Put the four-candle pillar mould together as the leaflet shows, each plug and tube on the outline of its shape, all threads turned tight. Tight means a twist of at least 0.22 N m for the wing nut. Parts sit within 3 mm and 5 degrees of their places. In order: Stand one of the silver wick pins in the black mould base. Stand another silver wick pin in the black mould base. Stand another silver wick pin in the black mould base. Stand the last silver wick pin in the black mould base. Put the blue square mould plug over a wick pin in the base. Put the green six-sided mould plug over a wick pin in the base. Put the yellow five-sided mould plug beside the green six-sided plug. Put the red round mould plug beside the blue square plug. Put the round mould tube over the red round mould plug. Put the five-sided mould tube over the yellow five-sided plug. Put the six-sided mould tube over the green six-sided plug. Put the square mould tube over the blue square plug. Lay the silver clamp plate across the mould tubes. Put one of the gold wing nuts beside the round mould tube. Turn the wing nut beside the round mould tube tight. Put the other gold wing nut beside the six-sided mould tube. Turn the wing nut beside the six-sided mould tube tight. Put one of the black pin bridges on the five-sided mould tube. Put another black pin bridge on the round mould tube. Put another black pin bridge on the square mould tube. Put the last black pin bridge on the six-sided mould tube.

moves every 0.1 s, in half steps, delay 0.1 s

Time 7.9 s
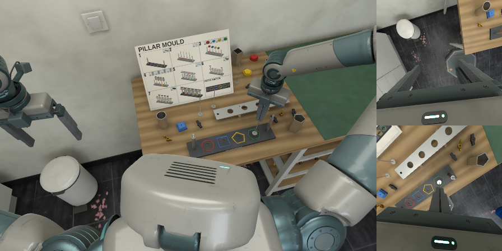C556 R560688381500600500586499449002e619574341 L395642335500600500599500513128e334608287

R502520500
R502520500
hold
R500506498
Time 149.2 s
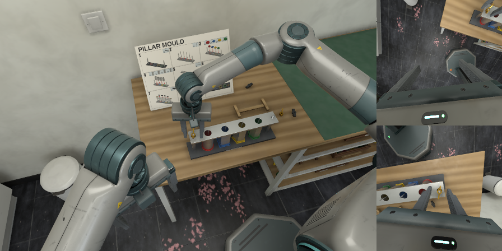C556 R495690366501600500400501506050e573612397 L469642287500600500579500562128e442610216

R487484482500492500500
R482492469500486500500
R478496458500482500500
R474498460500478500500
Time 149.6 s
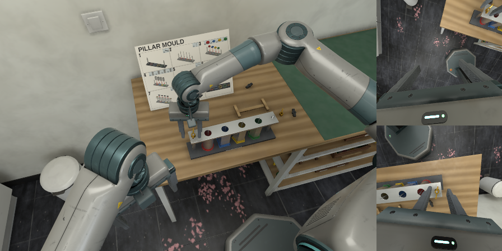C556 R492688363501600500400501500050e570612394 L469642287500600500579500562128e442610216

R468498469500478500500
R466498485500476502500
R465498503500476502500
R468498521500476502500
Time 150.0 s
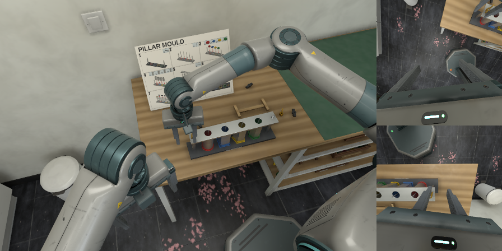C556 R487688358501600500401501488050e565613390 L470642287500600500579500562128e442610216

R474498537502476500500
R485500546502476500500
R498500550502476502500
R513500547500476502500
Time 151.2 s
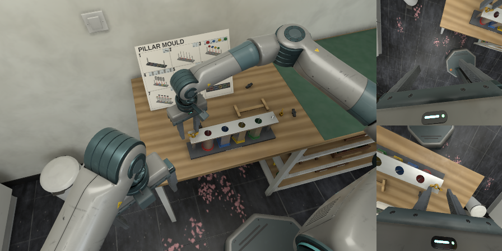C556 R492689366500600500413500450050e572614396 L469642287500600500579500562128e442610216

R507498442500476500500
R491498452500476500500
R479498466498476500500
R469498481498476500500
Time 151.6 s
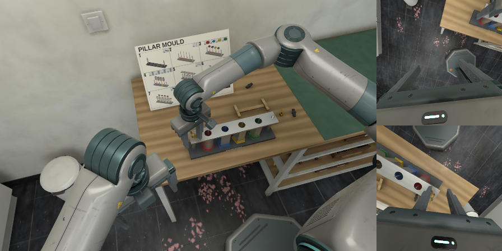C556 R494689357500600501421501439050e570614395 L470642287500600500579500562128e442610216

R462498496500476500500
R460498512500476500500
R462498526500476502500
R472500538500476502500
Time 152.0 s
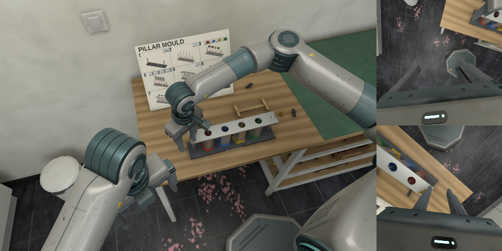C556 R488689355501600500432501427050e564615390 L469642287500600500579500562128e442610216

R483500544500476502500
R502498543500476500500
R519498537502476500500
R535498526502476502500
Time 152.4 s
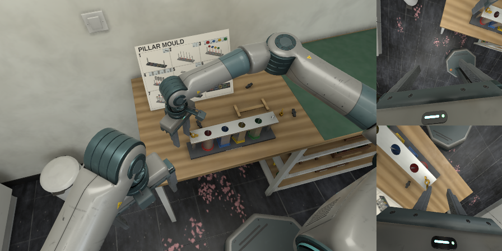C556 R485689362501600500442500418049e565617391 L469642287500600500579500562128e442610216

R548498515502476502500
R558498503500476500500
R563498487500476500500
R561498473500474500500
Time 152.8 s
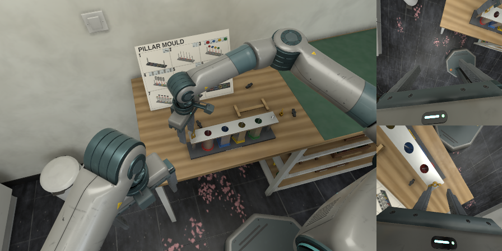C556 R490689364500600500452500412049e570616395 L469642287500600500579500562128e442610216

R554498462500476498500
R539498455500476498500
R521498455500476498500
R502498458498476500500
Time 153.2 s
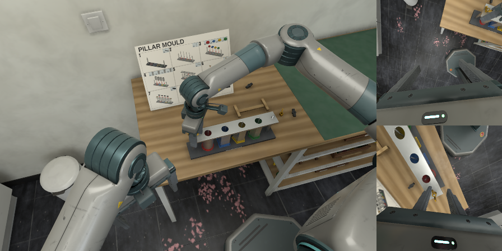C556 R499689360500600501465501406050e574616398 L470642287500600500579500562128e442610216

R483498463498476500500
R470498473498476500500
R458498485500476500500
R456498499500476500500
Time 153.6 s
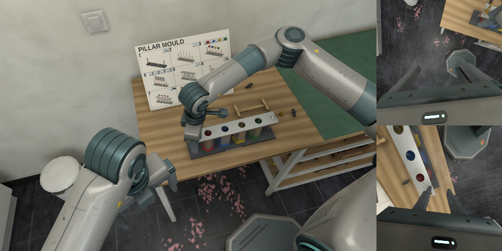C556 R496689353500600500480500402050e569616394 L470642287500600500579500562128e442610216

R455498513500476502500
R464500525500476502500
R477500533500476502500
R494500538500476502500
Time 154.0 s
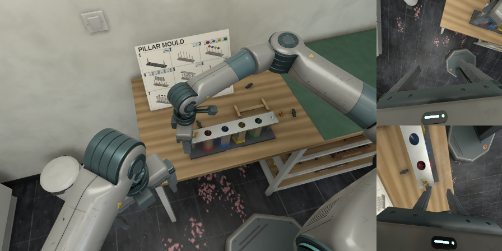C556 R490689355500600500492500400050e566617392 L469642287500600500579500562128e442610216

R512498540500476502500
R531498537502476500500
R548498532502476500500
R559498521502476500500
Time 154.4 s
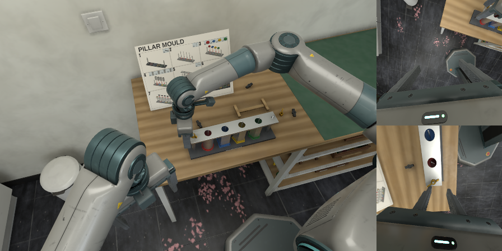C556 R491689361500600500508500400049e570618395 L469642287500600500579500562128e442610216

R565498510500476500500
R565498498500476500500
R559498485500476500500
R542498474500476500500e517496511
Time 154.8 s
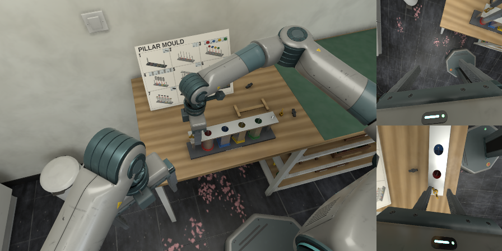C556 R500689363499600501521501402050e578618401 L470642287500600500579500562128e442610216

R526498463500476498500e498494498
R508498461498476498500
R490498458498476498500
R475498464498476500500
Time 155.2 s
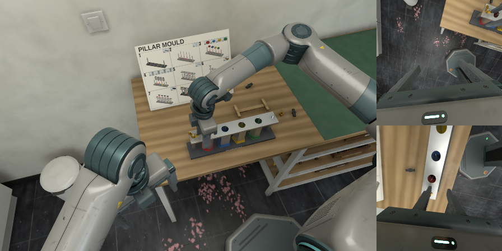C556 R504689359500600501533501406050e578617401 L469642287500600500579500562128e442610216

R462500470500476500500
R456500483500476500500
R454500495500474500500
R462498510500476502500
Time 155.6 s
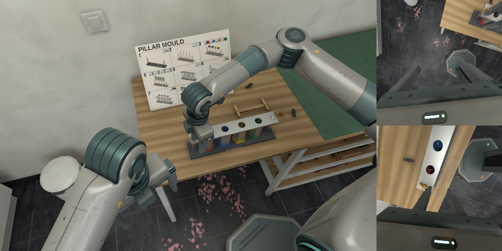C556 R499689354500600500546500411050e572618397 L470642287500600500579500562128e442610216

R476498527500476502500
R492498537500476502500
R507498546500476502500
R517498545502478502500
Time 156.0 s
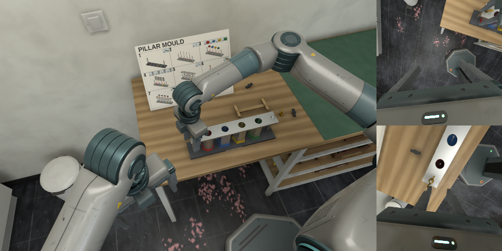C556 R494689356500600500558500418049e570619395 L470642287500600500579500562128e442610216

R524498540502482500500
R524492528502486500500
R518478517
R509474509
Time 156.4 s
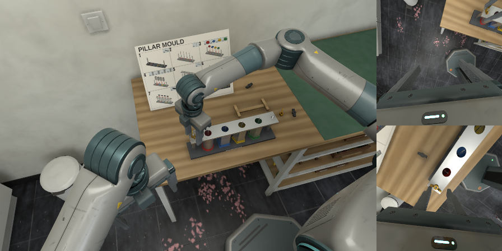C556 R496689363500600500567500426050e575619399 L469642287500600500579500562128e442610216

R499478508
R495490509500500500490
R493496509
R495498507
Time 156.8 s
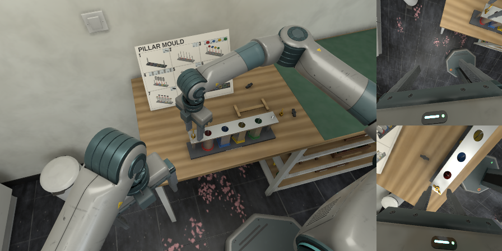C556 R496686365500600500568501426040e574617399 L470642287500600500579500562128e442610216

hold
hold
R502498500
hold
hold
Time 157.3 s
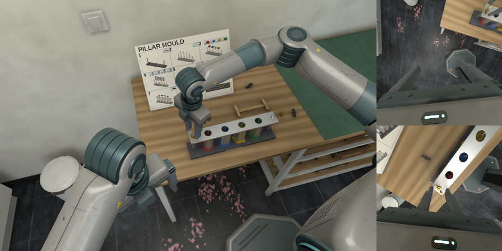C556 R495686366500600500568501426040e574618399 L470642287500600500579500562128e442610216

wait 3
R504498499500488500500
R504498499500474500500
R502498498500446500500
R502498500500422500500
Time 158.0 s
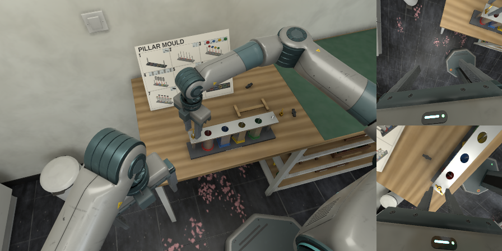C556 R495686366500600500572500430040e574618398 L469642287500600500579500562128e442610216

R502498500500406500500
R504500501500404500500
R504512501500424500500
R504524499500446500500
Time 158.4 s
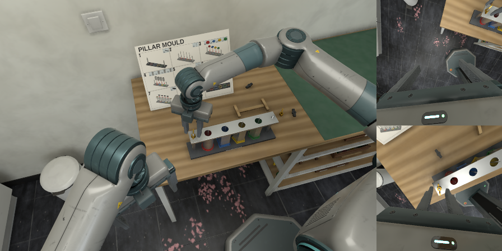C556 R495686366500600500596500471040e574619399 L469642287500600500579500562128e442610216

R502530498500470500500
R502528498
R502518500
R502508500500500500460
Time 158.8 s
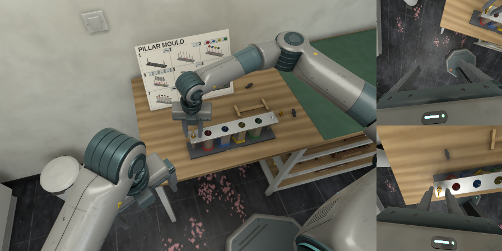C556 R495691366500600500600500494040e574623399 L469642287500600500579500562128e442610216

hold
R504500499
R502498498500500500500
R502498498500504500500
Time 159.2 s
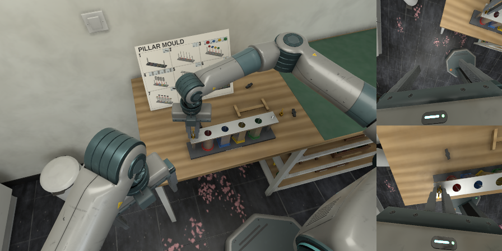C556 R495692366500600500600500494016e574623399 L470642287500600500579500562128e442610216

R502498498500522500500
R502498498500548500500
R502498498500578500500
R502500498500600500500
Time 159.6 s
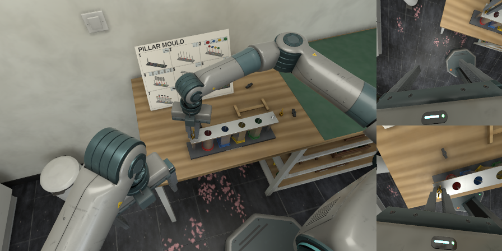C556 R495692366500600500598500479016e574623399 L470642287500600500579500562128e442610216

R502500498500612500500
R502498498500618502500e496492497
R502498498500620502500
R502498498500622502500
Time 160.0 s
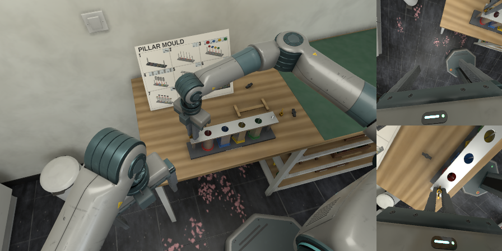C556 R495692366500600500560500420016e574621399 L470642287500600500579500562128e442610216

R502498498500622500500
R502498498500622500500
R502498498500622500500
R504498499500618500500
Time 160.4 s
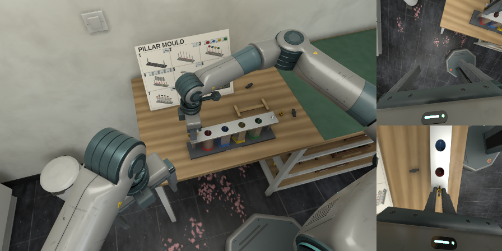C556 R495692366500600500504500400016e574620398 L469642287500600500579500562128e442610216

R504500499500598500500
R504500499500572500500
R504500499500542500500
hold
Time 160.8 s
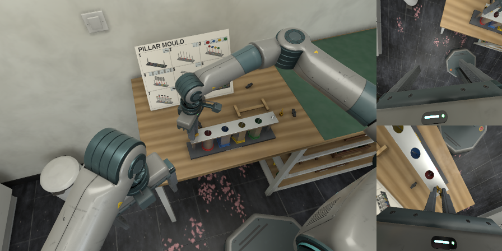C556 R495692366500600500452500412016e574619398 L470642287500600500579500562128e442610216

hold
hold
hold
R504500499500502500520
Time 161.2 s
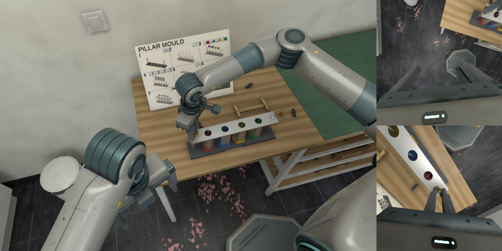C556 R495692366500600500449500414016e574619398 L469642287500600500579500562128e442610216

hold
hold
hold
R502496500
R504482501
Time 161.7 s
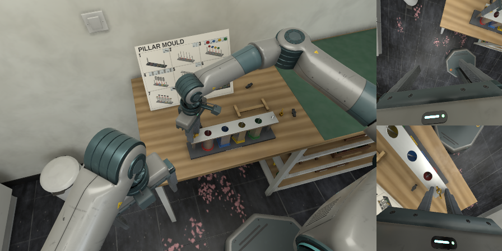C556 R495692366500600500449500414036e574619398 L469642287500600500579500562128e442610216

R508462501500498502500e502474498
R527432510500490502500
R552414520500476500500
R590424536500458500500
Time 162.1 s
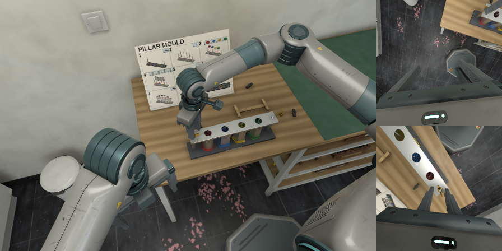C556 R498683367500600500453500412036e577613400 L469642287500600500579500562128e442610216

R624452549498440500500
R647478559498430500500
R656492564498424500503
R658498565500424498500
